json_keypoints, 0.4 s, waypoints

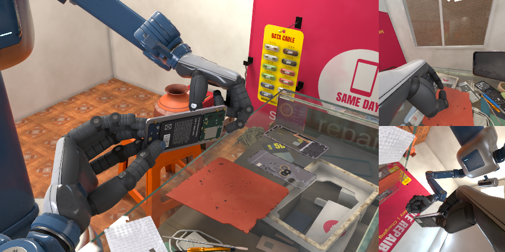R 846 -104 229, 33 91 26, -94 34 -1, 0, tips 22 55 177, 30 77 178, 5 76 178, -18 75 173, -39 75 155. L 853 124 137, 43 -35 -83, -81 -55 -19, 0, tips 25 -53 155, 26 -79 157, 9 -63 91, -14 -60 82, -31 -59 74. Camera 1224 -500 603, -51 68 -53, 80 60 1
{"right": {"points": [806.2, -213.2, 198.0, 855.3, -107.6, 228.8, 836.1, -100.6, 228.7], "thumb": [21.5, 55.0, 176.6], "index": [29.8, 77.1, 177.7], "middle": [5.4, 76.4, 178.2], "ring": [-18.1, 75.1, 172.9], "little": [-38.8, 74.6, 155.4]}, "left": {"points": [801.5, 166.0, 236.8, 845.2, 118.9, 135.0, 861.5, 129.9, 138.8], "thumb": [24.5, -53.2, 154.7], "index": [26.0, -79.0, 157.0], "middle": [9.4, -63.5, 91.4], "ring": [-14.3, -59.8, 81.6], "little": [-30.9, -58.8, 74.0]}}

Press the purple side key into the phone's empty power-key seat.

{"right": {"points": [806.4, -143.4, 197.5, 855.6, -37.9, 228.6, 836.5, -31.0, 228.5], "thumb": [21.4, 81.9, 165.6], "index": [28.7, 62.0, 171.6], "middle": [6.5, 69.9, 175.1], "ring": [-17.4, 71.7, 171.7], "little": [-38.8, 75.3, 155.4]}, "left": {"points": [754.7, 188.8, 266.5, 828.4, 126.8, 194.2, 841.1, 142.0, 196.9], "thumb": [25.1, -56.6, 153.2], "index": [26.8, -75.9, 155.3], "middle": [9.4, -63.6, 91.5], "ring": [-14.6, -59.9, 81.8], "little": [-30.2, -58.3, 74.4]}}
